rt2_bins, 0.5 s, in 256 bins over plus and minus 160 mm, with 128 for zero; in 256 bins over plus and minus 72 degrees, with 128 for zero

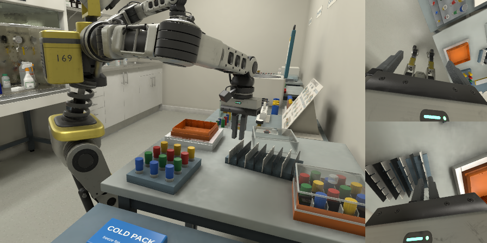R 364 -433 79, 0 0 -100, -46 89 0, 12. L 402 27 326, 0 0 -100, 0 -100 0, 110. Base. Camera -175 -983 337, 50 82 -28, 86 -51 3

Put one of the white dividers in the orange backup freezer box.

0 128 128 114 128 128 128 227 128 128 128 128 128 128 0 128 128 128
